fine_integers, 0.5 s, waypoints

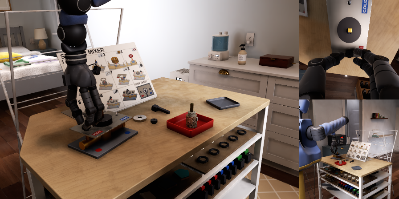R 792 180 103, -2 0 -100, -99 12 2, 26, tips 0 -25 177, 15 24 178, -15 24 178. Camera 233 694 420, 50 -80 -33, -85 -52 -4
79235,17996,10298,20701,-23435,-278,2619,0,-2518,17688,1517,2351,17820,-1517,2351,17776

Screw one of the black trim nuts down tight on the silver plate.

79162,18158,10277,29662,-9724,-97,2577,0,-2448,17688,1517,2336,17814,-1517,2360,17771
